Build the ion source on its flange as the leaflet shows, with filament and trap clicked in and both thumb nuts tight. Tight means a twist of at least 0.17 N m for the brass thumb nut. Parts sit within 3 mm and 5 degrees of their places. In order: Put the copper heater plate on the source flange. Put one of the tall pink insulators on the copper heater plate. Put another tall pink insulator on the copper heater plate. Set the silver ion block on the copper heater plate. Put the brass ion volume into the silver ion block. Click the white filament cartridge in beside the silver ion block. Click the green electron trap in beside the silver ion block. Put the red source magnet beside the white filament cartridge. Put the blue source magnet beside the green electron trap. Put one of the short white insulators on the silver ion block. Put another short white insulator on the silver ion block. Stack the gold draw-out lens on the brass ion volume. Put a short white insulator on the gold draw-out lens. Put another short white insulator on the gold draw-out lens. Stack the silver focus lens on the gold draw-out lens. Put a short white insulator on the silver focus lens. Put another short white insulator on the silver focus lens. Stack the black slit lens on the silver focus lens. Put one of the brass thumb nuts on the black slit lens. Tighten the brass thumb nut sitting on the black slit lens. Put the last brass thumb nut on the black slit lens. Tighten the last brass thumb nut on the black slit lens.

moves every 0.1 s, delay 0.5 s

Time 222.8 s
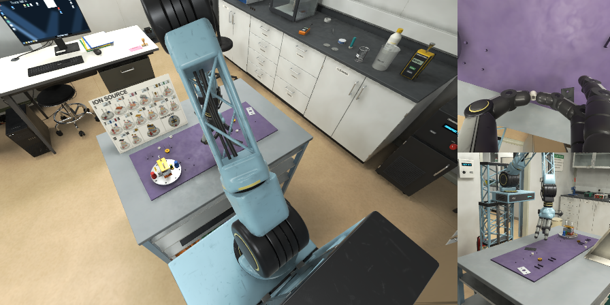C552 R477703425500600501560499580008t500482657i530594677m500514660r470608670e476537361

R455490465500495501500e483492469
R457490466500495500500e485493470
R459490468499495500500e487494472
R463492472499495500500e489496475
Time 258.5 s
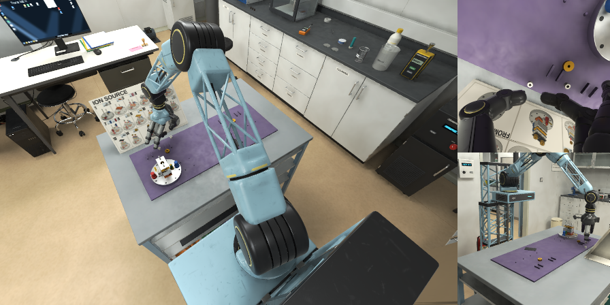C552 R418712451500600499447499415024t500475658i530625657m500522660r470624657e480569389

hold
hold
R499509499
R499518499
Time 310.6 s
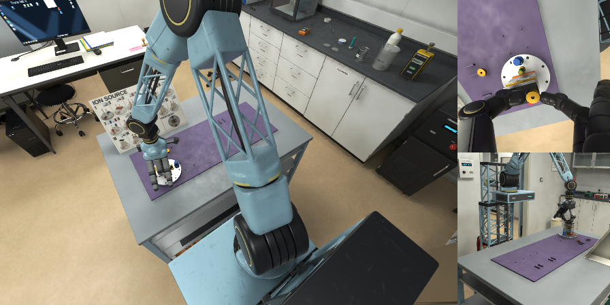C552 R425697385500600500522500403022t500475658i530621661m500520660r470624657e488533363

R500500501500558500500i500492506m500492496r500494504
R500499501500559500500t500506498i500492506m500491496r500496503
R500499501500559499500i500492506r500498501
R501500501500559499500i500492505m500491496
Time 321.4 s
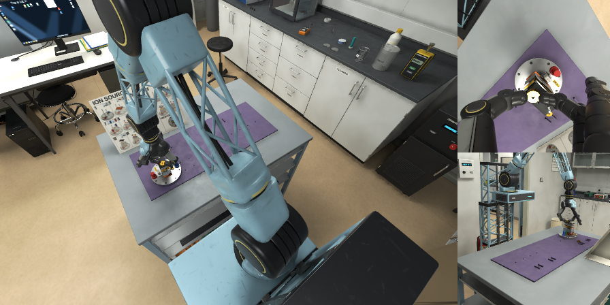C552 R425697386500600500410500543018t500477658i530605672m500519660r470599675e466529342

hold
R501500500500500500500t500497500m500503500
R501500500500499500500t500497500
R501500500500484500500
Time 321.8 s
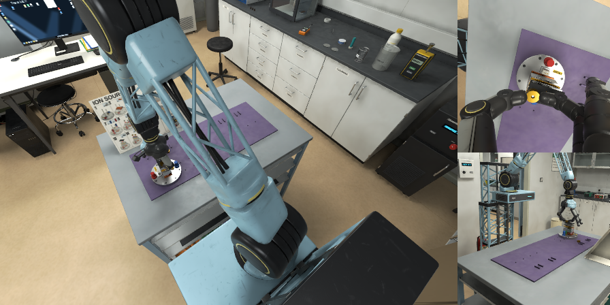C552 R425697386500600500425500566021t500476658i530606672m500520660r470601674e463529339

R500500500500461500500t500500499i500506496r500511494
R499500500500446500500t500501500i500514490m500501500r500516490
R499500500500441500500r500514490
R499500499500441500500i500507494r500512490
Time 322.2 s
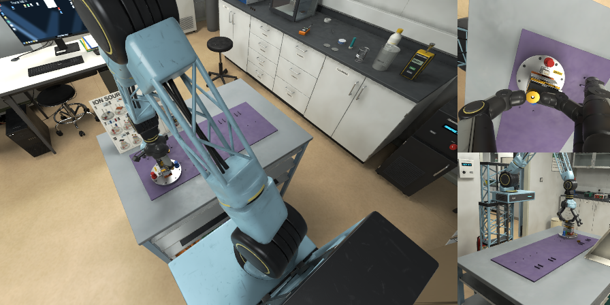C552 R425697386500600500425500566025t500473658i530605672m500522660r470601674e464529339

R500500499500441500500i500505496r500509493
R501500500500442500500i500505496r500506495e518502518
R500500500499442500500
R500500499499442500500i500505496r500501499
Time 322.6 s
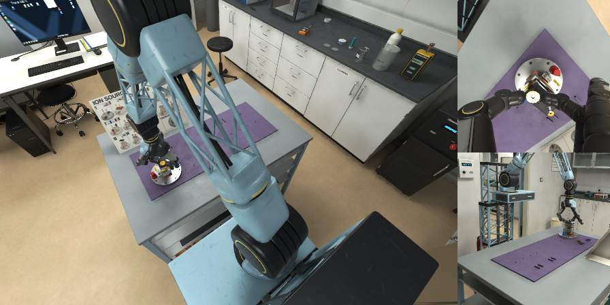C552 R425697386500600500400500506026t500473658i530616665m500523660r470615665e469529345

R500500499500441500500i500504496r500501499
R501500499500442501500
R500500499500444500500i500503497
R501500500499458500500t500504500m500497500
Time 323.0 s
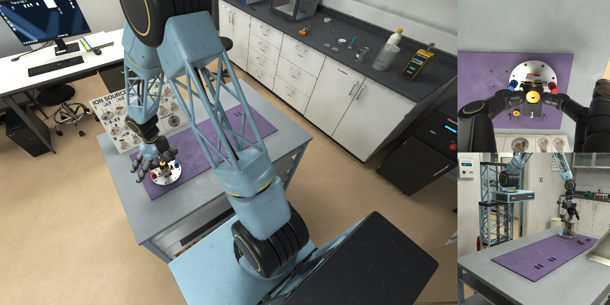C552 R425697386500600500428500430026t500474658i530620661m500523660r470623658e477530353

R500500500499478500500t500501500m500499500
Rt500503499i500502498m500496499r500497503
R500500499500501500500t500499500i500504496m500498500r500501500
R500500500500516500500t500501500i500504496r500500499
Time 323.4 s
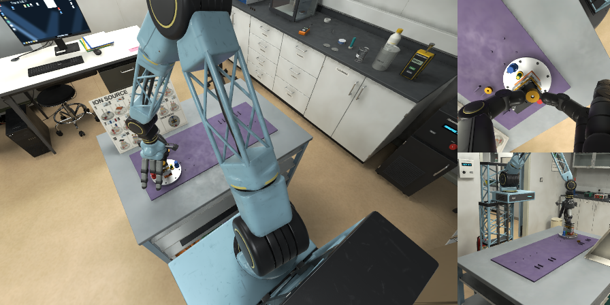C552 R425697385500600500502500400026t500474658i530620661m500523660r470624657e486533361

R500500500500536500500t500503499i500502498m500496498r500498502
R499500501501552500500t500505497i500498502m500493496r500494505
R499499500501558500500t500505497i500494504m500492496r500492506e477492476
R499499501500559500500t500506498i500493505m500492497r500491507
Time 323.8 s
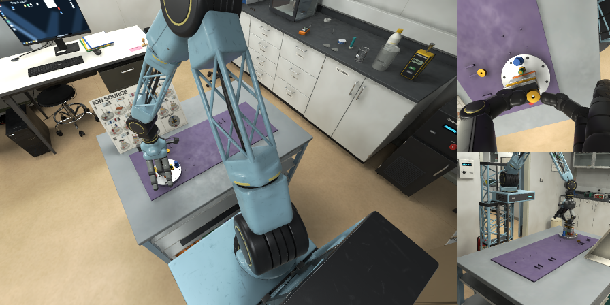C552 R425697385500600500521500402022t500475658i530620662m500520659r470624658e488534364

R500499501500559500500i500493505r500492506
R500499501500558500500t500506498i500492505r500492505
R500499500500558500500i500492505m500492497
R500500500500558499500t500506498i500494504r500495503
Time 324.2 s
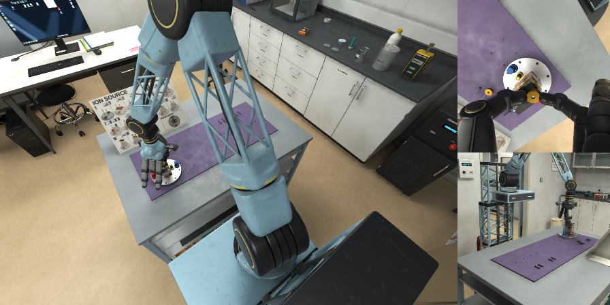C552 R425697385500600500460500409019t500477657i530616664m500519658r470617663e482531357

R500500500500559499500i500494503r500493504
R500499500500559499500i500496502e477499476
R501499500501559500500t500505498m500493498
R500500500501546500500t500503499i500501500m500496499r500501500
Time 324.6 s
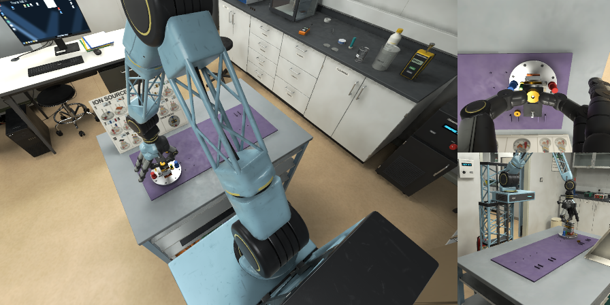C552 R425697386499600500405499468018t500477658i530606671m500519659r470607670e474530350

R500500500500524500500t500500499i500502499m500500499r500503498
R500500500500494500500t500499500m500500499
R500500500500465500500m500501499
R499500499500447500500t500499500
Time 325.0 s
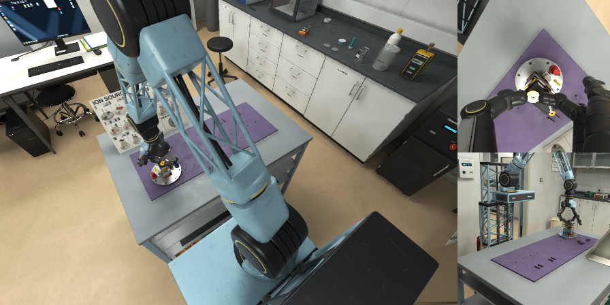C552 R425697386500600500418500557018t500477658i530601674m500519660r470600674e465529341

R500500500500441500500m500501500r500501500
R500500501500441500500t500497499m500503500
R500500500500441500500
R500500500500441500500
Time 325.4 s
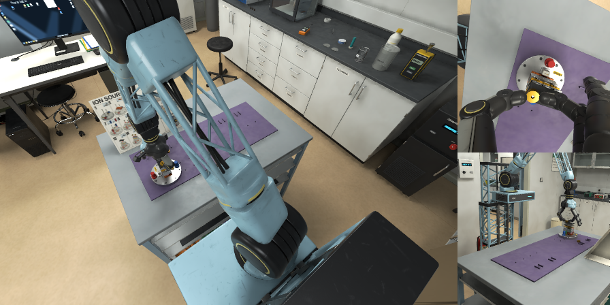C552 R425697386500600500413500550021t500476658i530603673m500520659r470603672e465529341

R500500499500441500500t500500501i500511493r500509494
R500500499500442500500t500501500i500515490r500512492
R500501499499442500500i500514490r500512491
R501501499499442500500t500501500i500511491m500501501r500510492
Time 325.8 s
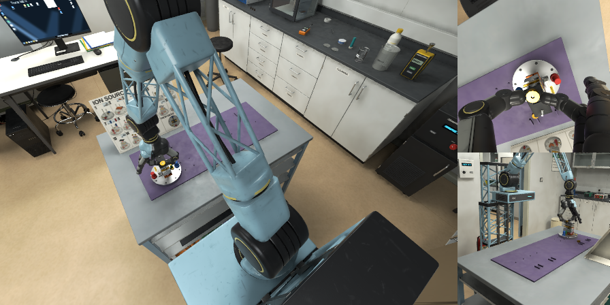C552 R425697386500600500405500470026t500473658i530603673m500522659r470604672e473529349

R501500499500443500500i500508493r500509492e519506518
R501500499500454501500t500503500i500506495m500498500r500507494
R500500499500473500500t500505500m500495500
Rt500501500i500501500m500497499r500501499
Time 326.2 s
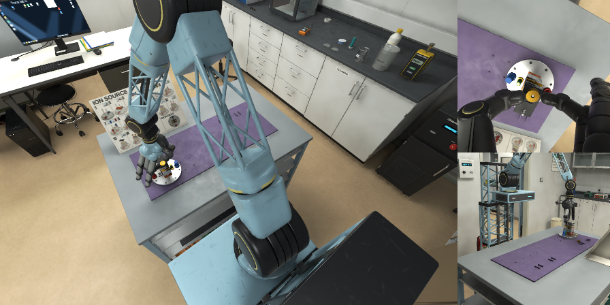C552 R425697386500600500458500409026t500473658i530616664m500523659r470615665e482531357

R500500500500500500500t500502499i500495505m500496498r500495504
R500500500500513500500t500504497i500493506m500493496r500493506
R500500500500533500500i500490508r500492506
R499499500500549500500t500506498i500492506m500493497r500492506
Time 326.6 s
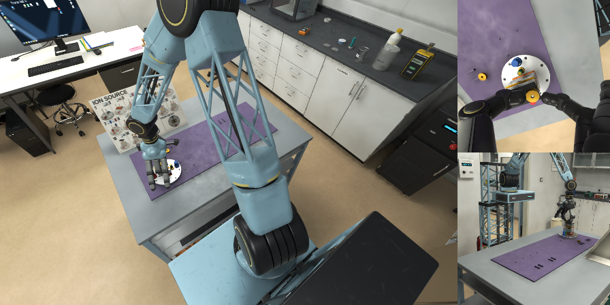C552 R425697385500600500522500402021t500476658i530625657m500521660r470624657e488533363

R499499500500557500500i500492506r500492506
R500499501500559500500i500492505m500493498r500492505
R500500501500559500500t500506498i500492505m500492497r500492505
R500499501501559500500i500492505r500492505
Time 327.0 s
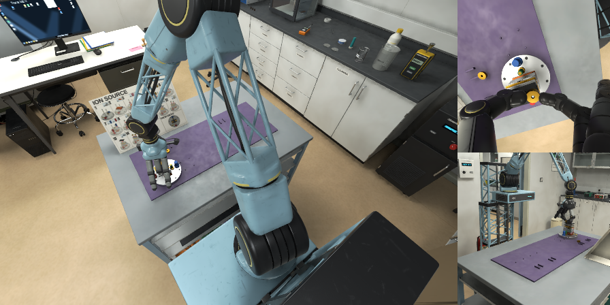C552 R425697385500600500502500400019t500477657i530618663m500519658r470618663e486533361

R500500500501558500500i500492504r500492505
R500500500500558499500i500494503m500492497r500492504e477497477
R501500501500559499500i500495502m500493497r500493503
R501500501500559500500t500505498i500495502r500495502
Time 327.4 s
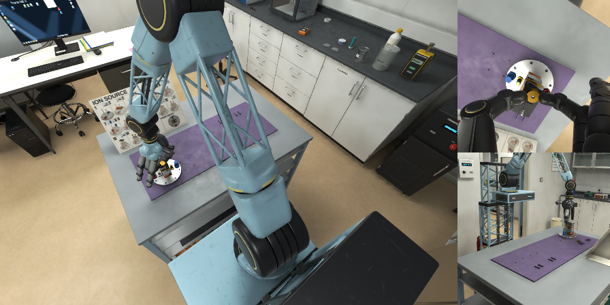C552 R425697386500600500422499438018t500477657i530607670m500519659r470607670e478530354

R501500500500558500500i500495502m500494498r500497502
R501500500500550500500t500503499i500498501m500496499r500499501
R500500500500529500500t500501500i500502499m500499500r500501499
Rt500499500i500503499m500500499
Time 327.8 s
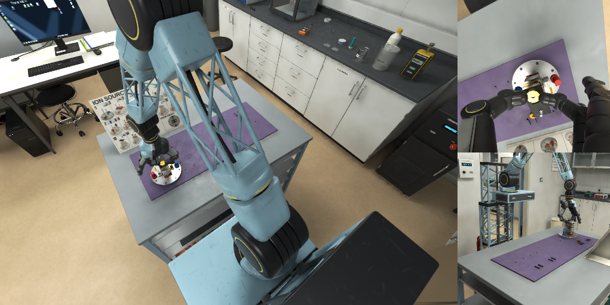C552 R425697386500600500400500505018t500477657i530599674m500518659r470598675e470529345

Ri500503499m500501500
Rt500499499
Rt500499500m500501500
Rt500497500m500503500
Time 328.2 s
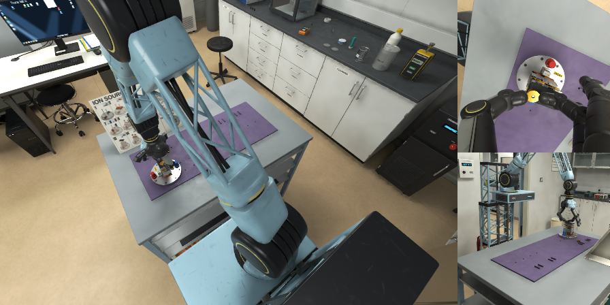C552 R425697386500600500425500566019t500477658i530596676m500519660r470596676e464529339

R500500500500499499500
R500500500500482499500
R500500500500459500500t500499500i500510494r500511495
R500500500500444501500i500516490m500501500r500519490
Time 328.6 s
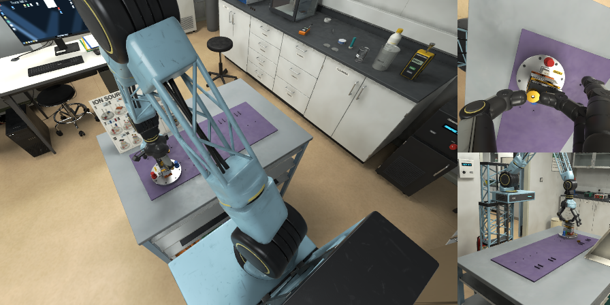C552 R425697386499600500425500566021t500475658i530599674m500520660r470597675e464529339

R500500500500441500500i500516490r500516490
R499500499500441500500t500501500i500514490r500513490
R499500499500442500500i500510492r500509492
R500500499499442500500i500507494r500512490
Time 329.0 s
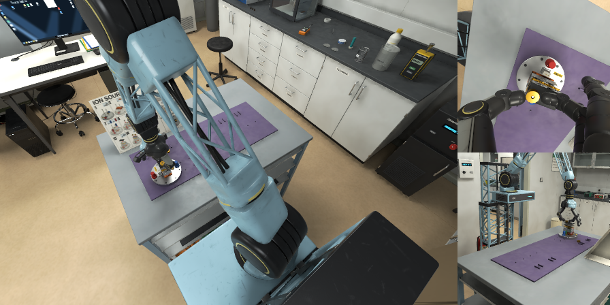C552 R425697386500600500411500545026t500473658i530601673m500523660r470600674e466529342

R501500499499442500500e518503519
R500500499500441500500r500505496
R500500499500441501500i500501499r500502498
R500500499500442500500
